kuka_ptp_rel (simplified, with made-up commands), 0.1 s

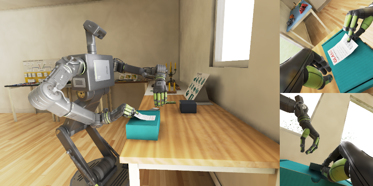R joints 56 56 -119 116 -82 -76 148, 426 -139 101, 78 50 -36, 44 -3 90, 0, tips 16 39 124, 18 50 125, 6 45 64, -10 42 57, -22 41 52. L joints 73 20 -73 83 84 -64 -18, 512 -33 135, 0 0 -100, -25 97 0, 5, tips 15 -37 124, 21 -57 125, 4 -57 126, -13 -58 122, -27 -59 109. Torso joints 398. Base. Camera 785 -818 360, -43 88 -18, 90 43 -4

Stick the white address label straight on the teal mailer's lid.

R: PTP_REL {A1 0.01, A2 0.03, A3 0.00, A4 -0.01, A5 -0.02, A6 0.01, A7 0.05}
L: PTP_REL {A1 0.21, A2 -3.00, A3 -0.76, A4 -1.82, A5 -1.13, A6 0.63, A7 1.39}
L: GRIP(5.6)
